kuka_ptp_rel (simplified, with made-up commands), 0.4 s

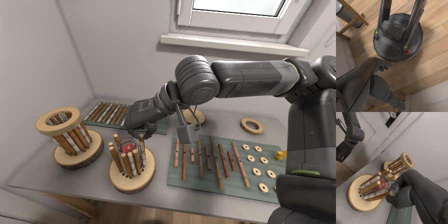R joints 131 52 -98 131 98 -52 15, 382 -72 984, 16 0 -99, 39 92 7, 0, tips 15 36 124, 16 57 126, 6 45 63, -10 43 56, -22 42 51. L joints 12 62 -43 138 51 -85 -54, 220 262 639, 16 45 -88, 38 79 48, 96, tips 15 12 123, 21 -106 124, 4 -106 125, -13 -107 122, -28 -104 102. Torso joints 180. Base. Head -24 32. Camera 158 -36 1270, 67 -35 -65, -40 -91 7

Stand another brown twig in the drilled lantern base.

R: PTP_REL {A1 -0.40, A2 0.05, A3 -0.24, A4 0.36, A5 -0.80, A6 0.29, A7 0.39}
R: GRIP(0.0)
